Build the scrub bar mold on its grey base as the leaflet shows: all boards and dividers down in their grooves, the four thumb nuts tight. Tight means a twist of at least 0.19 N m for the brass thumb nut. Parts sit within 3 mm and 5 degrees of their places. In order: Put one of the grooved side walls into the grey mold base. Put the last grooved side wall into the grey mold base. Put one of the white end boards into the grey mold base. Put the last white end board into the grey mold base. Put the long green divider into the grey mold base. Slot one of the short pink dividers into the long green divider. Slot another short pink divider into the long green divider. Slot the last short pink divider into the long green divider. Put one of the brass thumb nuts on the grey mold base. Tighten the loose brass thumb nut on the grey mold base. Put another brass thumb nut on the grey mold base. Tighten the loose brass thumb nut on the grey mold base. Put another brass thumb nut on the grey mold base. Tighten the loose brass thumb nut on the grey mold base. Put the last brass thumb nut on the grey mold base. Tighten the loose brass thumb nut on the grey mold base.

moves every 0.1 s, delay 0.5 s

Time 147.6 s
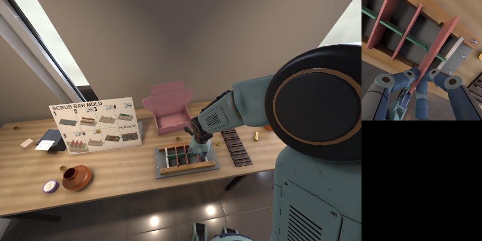C550 R522656329502600507598497519002t500488648i506504647m493504646e540523277 E508550

R501505499502501503500
R500506500
R500506500
R500505500
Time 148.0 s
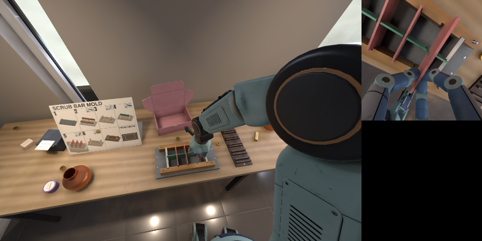C550 R522656329498600508598500518002t500488648i506504647m493504646e541522276 E508550

R500505500i495493496m503495498
R500505500
R500505500i492495495m507497496
R500504498
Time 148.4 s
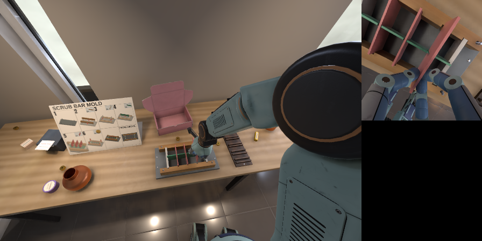C550 R522659329491599512599507515002t500488648i506503647m493504646e543523277 E508550

R500502497
R500501499498500499500
R499502502496500499500
R499504503497500500500
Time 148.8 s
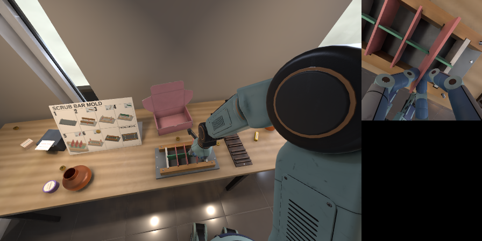C550 R522661329491599512599507515002t500488648i506503647m493504646e542524279 E508550

R500504502499500500500
R500505500
R500505500
R500505501
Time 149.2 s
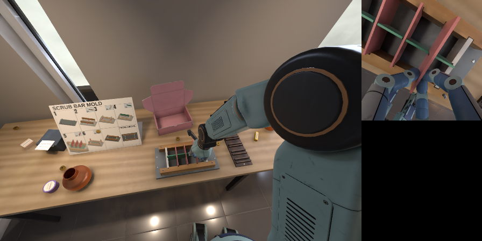C550 R522662328492599511599506515002t500488648i506504647m493504646e542525280 E508550

R500505501
R500506500
R500506499
R500505500
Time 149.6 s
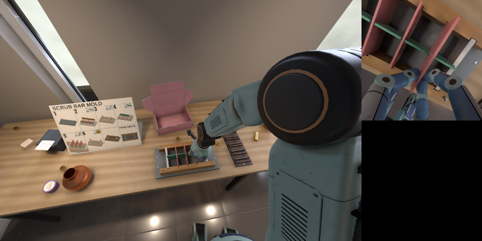C550 R522664329492599508599506515002t500488648i506504647m493504646e541526282 E508550

R500505500
R500505500
R500505500
R500506500
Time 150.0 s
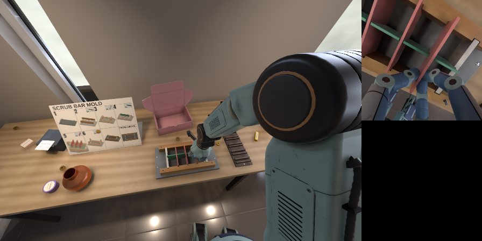C550 R522667329492599508599506515002t500488648i505504647m493504646e541528284 E508550

R500506500
R500505500
R499505500
hold
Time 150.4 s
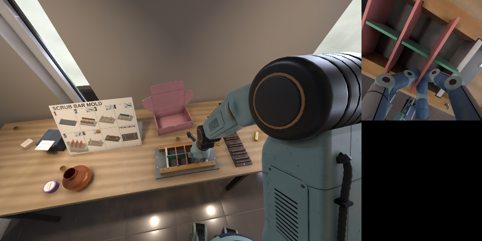C550 R522669329492599508599506515002t500488647i505504647m493505646e540529285 E508550

R500499500
hold
hold
hold
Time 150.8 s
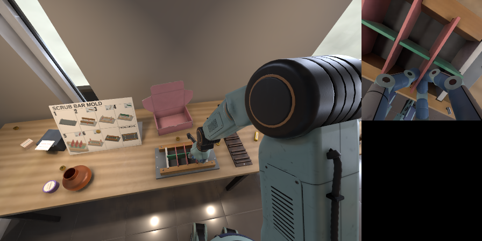C550 R522671329492599508599506515002t500489647i505504647m493505646e540531287 E508550

hold
hold
Rt500504498i495497497m504497498
Rt500501500i499499500m501500500
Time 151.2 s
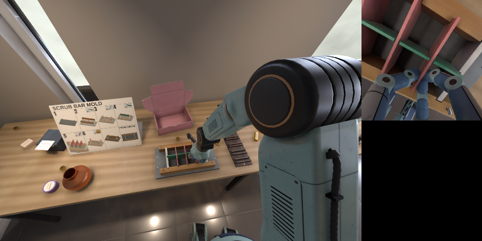C550 R522671329492599508599506515002t500489647i505504647m493505646e540531287 E508550

Rt500498500i502501500m499501500
Rt500496500i503502500m497502500
Rt500493499i508504499m493503499
Ri509504499m493503500
Rt500498499i507502500
hold
Rt500501500
Ri504501501m498500501
Rm497500501
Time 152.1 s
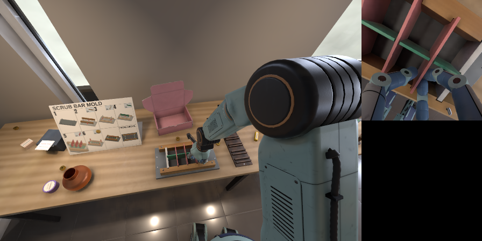C550 R522671329492599508599506515013t500483647i510508646m489507646e540531287 E508550

Ri505501502
Rm497501501
R500497500i505501502
R500486500i505501502m496501501
R498476503499493500500t500491500i511505500m491505500
R495473508499477499500t500485500i512507499m488507500
R488477517499462498500i509506499
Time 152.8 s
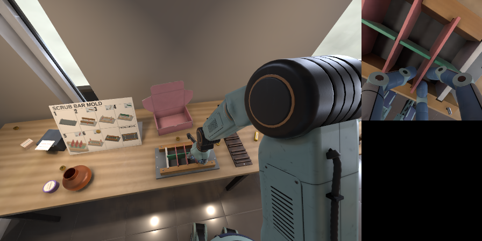C550 R522671329492599508599506515017t500482647i513509646m486508646e540531287 E508550

R479487530498456498500
R473496541498454498500
R471500544499452498500
R470500544500450498500
